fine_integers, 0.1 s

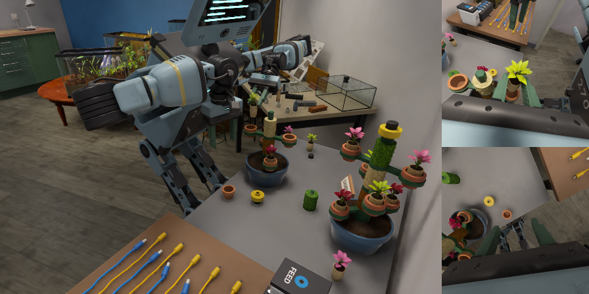R 382 -257 988, 1 0 -100, -32 -95 0, 63. L 339 4 1012, 6 -82 -56, -100 -8 1, 28. Base. Camera 800 -826 1373, -52 69 -50, 81 59 -2
38201,-25706,98778,-31008,5023,-166,6323,33874,364,101157,17080,-15778,8937,2751,0,0,0

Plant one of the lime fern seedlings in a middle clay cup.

38234,-25668,98781,-31003,5023,-165,6323,33208,-247,98849,15869,-16567,8384,2719,-5,19,1
